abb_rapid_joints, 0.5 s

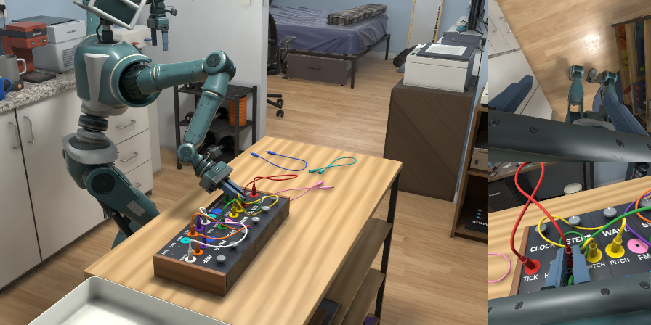R joints 115 46 117 113 -27 -74 -136, 166 -720 884, 49 -72 -49, -83 -56 0, 11. L joints -21 126 52 116 -49 96 -129, 330 254 1141, 0 0 -100, 0 -100 0, 110. Torso joints 354. Base. Camera -552 -1927 1621, 47 78 -41, 86 -51 1
T_ROB_R: MoveAbsJ [115.1,45.9,116.8,112.8,-26.5,-73.6,-136.2], vmax, fine, tool0;
T_ROB_R: g_MoveTo 10.6;
T_ROB_L: MoveAbsJ [-20.9,125.6,52.1,115.9,-48.8,95.9,-129.3], vmax, fine, tool0;
T_ROB_L: g_MoveTo 110.0;
Set_torso [353.9];
Set_base [0.0,0.0,0.0];

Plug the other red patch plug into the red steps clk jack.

T_ROB_R: MoveAbsJ [113.7,46.9,118.7,111.2,-26.7,-72.2,-136.5], vmax, fine, tool0;
T_ROB_R: g_MoveTo 0.4;
T_ROB_L: MoveAbsJ [-21.1,126.4,52.3,115.6,-48.5,95.8,-129.1], vmax, fine, tool0;
Set_torso [352.9];
